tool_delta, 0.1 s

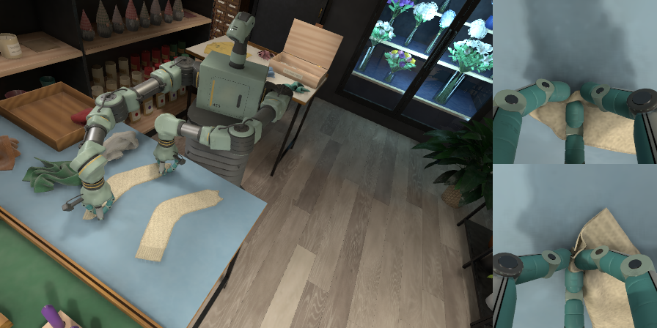R -328 846 578, 0 100 0, -44 0 90, 3, tips 0 -12 142, 7 4 141, -9 4 141. L -163 844 823, 0 100 0, -12 0 -99, 11, tips 0 15 145, 12 -7 145, -10 -6 144. Base. Camera 857, 14 66 74, 98 -21 0

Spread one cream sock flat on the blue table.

R501500502500500500497t500507498i491495496m509496496 L500500503500500500512t500505502i504497502m493496503 B500500500
